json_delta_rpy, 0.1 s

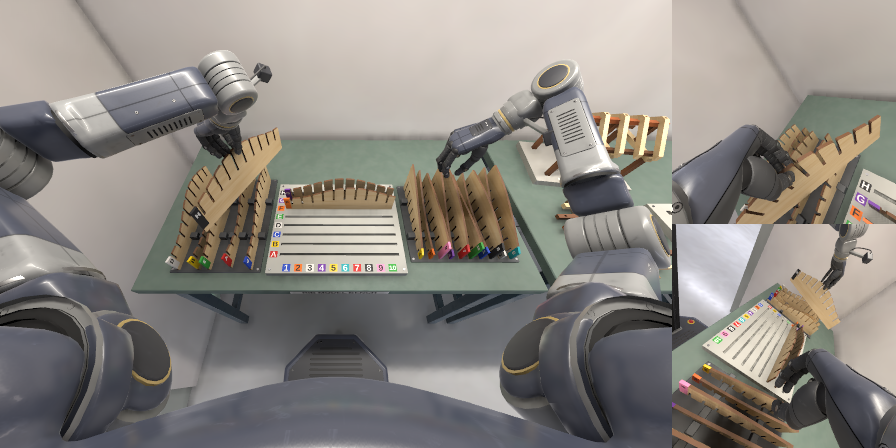R 544 -310 235, 0 0 -100, 0 100 0, 16, tips 15 32 124, 24 62 125, 6 63 125, -9 40 66, -22 39 59. L 575 261 284, 10 1 -99, -52 -86 -6, 1, tips 16 -38 124, 21 -55 126, 4 -53 125, -12 -51 121, -28 -51 109. Base. Head 0 57. Camera 105 0 663, 54 0 -84, 0 -100 0

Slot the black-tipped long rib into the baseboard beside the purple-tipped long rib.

{"right": {"grip": 0.17}, "left": {"position": {"x": 4.9, "y": -16.7, "z": 0.0}, "rotation": {"roll": 0.0, "pitch": 0.1, "yaw": -3.7}, "grip": 0.00}}
